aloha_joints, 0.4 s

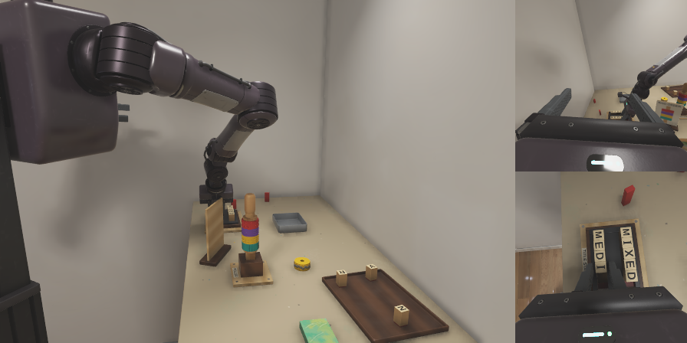R joints 73 25 -110 77 -31 -16 -80, 586 -42 47, 40 29 -87, 58 -81 0, 29. L joints -20 31 36 133 -57 12 -142, 451 218 398, 70 -71 -7, -70 -67 -24, 110. Torso joints 825. Base. Camera -397 -720 475, 86 45 -23, 46 -89 0
[-0.354, 0.534, 0.631, 2.326, -0.999, 0.210, -2.478, 1.00, 1.274, 0.436, -1.914, 1.340, -0.543, -0.279, -1.396, 0.26, 0.825, 0.000, 0.000, 0.000]

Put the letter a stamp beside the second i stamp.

[-0.355, 0.533, 0.632, 2.328, -1.000, 0.211, -2.478, 1.00, 1.312, 0.473, -1.893, 1.406, -0.592, -0.293, -1.366, 0.26, 0.825, 0.000, 0.000, 0.000]
